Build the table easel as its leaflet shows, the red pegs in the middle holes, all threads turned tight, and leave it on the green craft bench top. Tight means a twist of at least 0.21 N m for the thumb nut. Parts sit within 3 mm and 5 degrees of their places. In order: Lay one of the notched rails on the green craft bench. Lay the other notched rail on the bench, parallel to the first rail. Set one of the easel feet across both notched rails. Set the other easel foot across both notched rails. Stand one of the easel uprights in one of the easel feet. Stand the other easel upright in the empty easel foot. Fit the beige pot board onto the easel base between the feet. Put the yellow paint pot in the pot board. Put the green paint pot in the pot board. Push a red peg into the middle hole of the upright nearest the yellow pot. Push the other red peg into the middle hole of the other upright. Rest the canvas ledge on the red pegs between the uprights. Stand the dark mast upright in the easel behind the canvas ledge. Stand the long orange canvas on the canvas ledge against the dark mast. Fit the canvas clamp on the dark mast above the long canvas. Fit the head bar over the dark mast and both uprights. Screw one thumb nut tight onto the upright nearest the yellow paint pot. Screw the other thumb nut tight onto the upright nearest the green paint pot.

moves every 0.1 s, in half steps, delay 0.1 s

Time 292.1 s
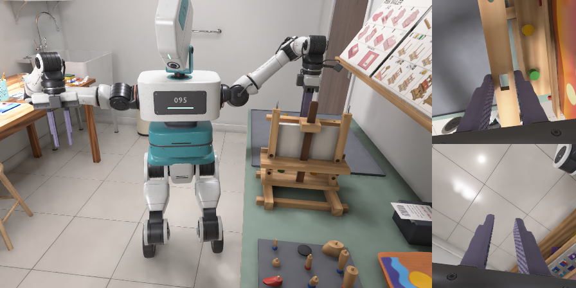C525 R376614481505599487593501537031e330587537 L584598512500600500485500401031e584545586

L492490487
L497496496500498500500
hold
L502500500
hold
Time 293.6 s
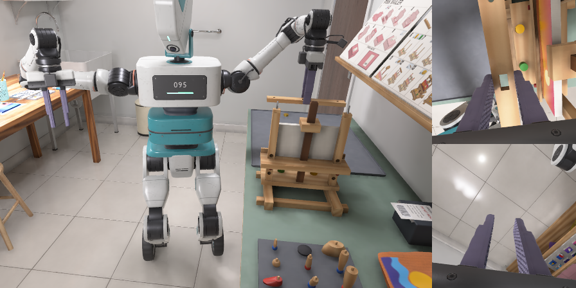C525 R376596481505599487593500537031e330571536 L582578509500600500489500401031e581526583

R500462500e500462500 L500462500e500462502
R500462500e500462500 L500462500e500460500
R500460500e500460500 L500460500e500460500
R500462500e500462502 L500462500e500462502
R500462500e500462500 L500462500e500462502
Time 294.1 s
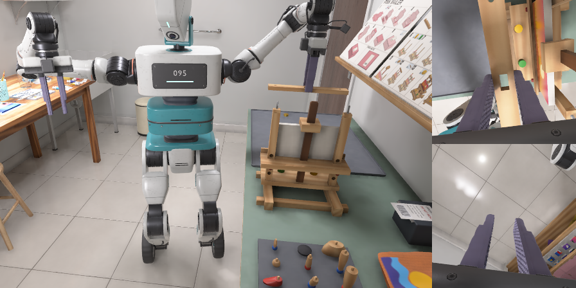C525 R376585481505599487593500537031e330560536 L582567509500600500489500401031e581515583

R500462500e500462500 L500460500e500460500
R500466500e498462502 L500464500e502462502
R500476500e499470504 L500474500e505468503
R500488500e498484502 Le502482502
hold
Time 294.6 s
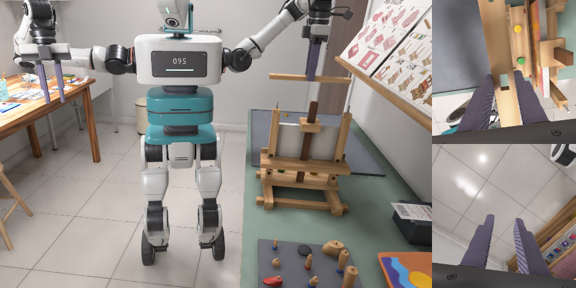C525 R376576481505599487593500537031e330550537 L582559509500600500489500401031e582505583

hold
hold
hold
L497500484
L496502464
L494504442
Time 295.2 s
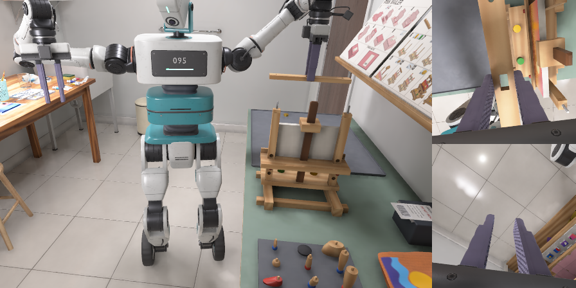C525 R376576481505599487593500537031e330549537 L582559507500600500489500401031e582503580

L492504424
L491506416e496488421
L489508415e502500422
L491508428e498502433
L494510444e499506449
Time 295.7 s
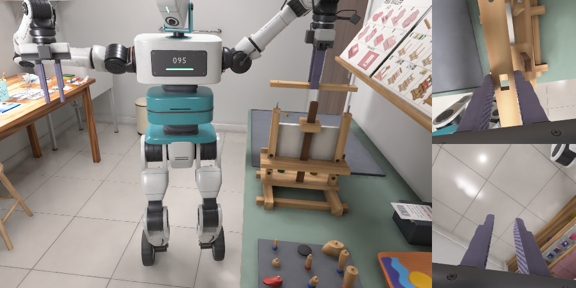C525 R376576481505599487593500537031e330549537 L579561488500600501489501401031e580500562

L496516466e507514472
L499520486e512516490
L499512496
hold
hold
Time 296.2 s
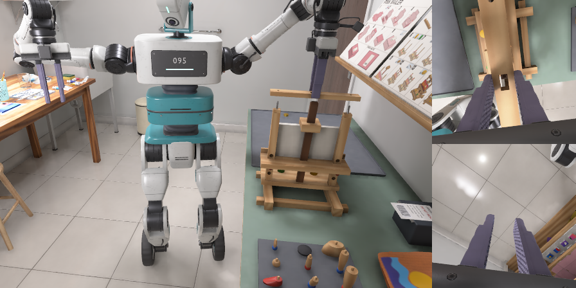C525 R376576481505599487593500537031e330549537 L579565480500600500489500401031e581503554

hold
L506504501499500496500
L508510501499500494500
L506512499499500496500
L502512500
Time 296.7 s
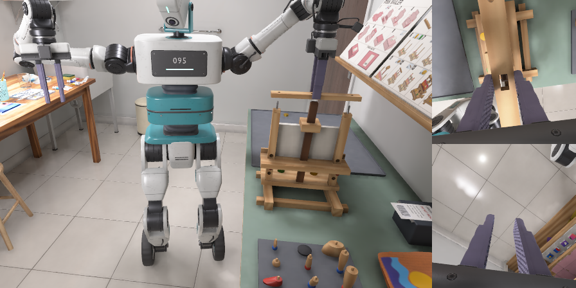C525 R376576481505599487593500537031e330549537 L579566480502600500489500401031e581502555

L500512500
L500508500
L500506500
L500506500
L498504500
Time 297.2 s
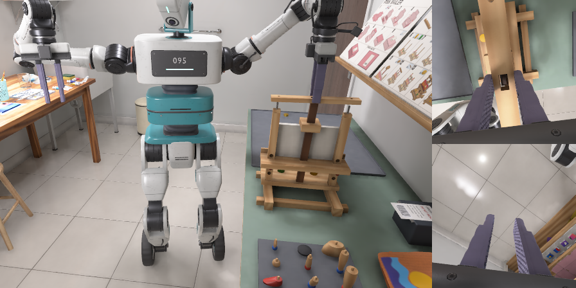C525 R376576481505599487593500537031e330549537 L580569480503600500489500401031e582503555

L498502500
L500504500500500498500
L502504500
L504504499
L502506500500502498500
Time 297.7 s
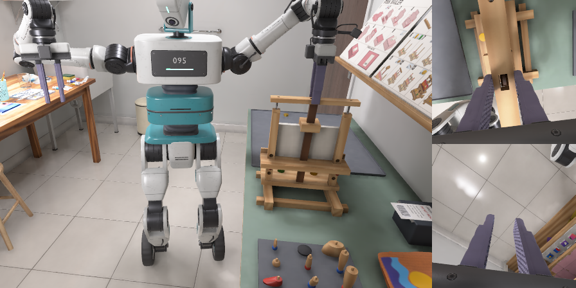C525 R376576481505599487593500537031e330549537 L579569480502600499489500401031e582503555

hold
L500506500
hold
hold
hold
